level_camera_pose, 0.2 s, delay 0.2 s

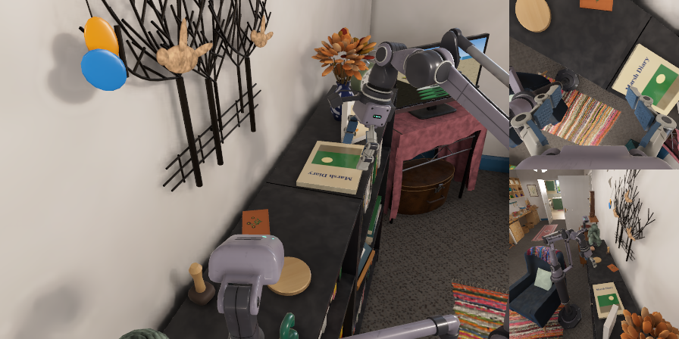R 185 465 743, -27 96 0, -8 -2 100, 106. Camera 639, -5 54 84, 100 10 0
R546616436473596500492498600106

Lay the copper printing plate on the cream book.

R523629435463593499495499600106
